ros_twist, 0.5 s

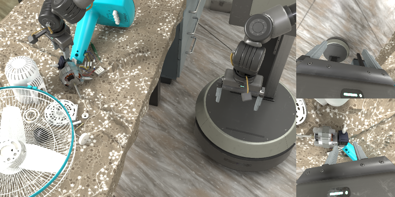R 448 -732 120, -16 -11 -98, -44 -88 17, 48. L 521 -83 144, 0 0 -100, 0 -100 0, 110. Camera 1344 -108 1160, -59 -19 -79, -29 96 -2

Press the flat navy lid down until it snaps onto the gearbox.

right_twist: {linear: {x: -0.007, y: 0.029, z: -0.009}, angular: {x: -0.23, y: 0.20, z: 0.66}}
right_gripper: {position: 0.056}
left_twist: {linear: {x: 0.000, y: 0.000, z: 0.000}, angular: {x: 0.00, y: 0.00, z: 0.00}}
left_gripper: {position: 0.110}
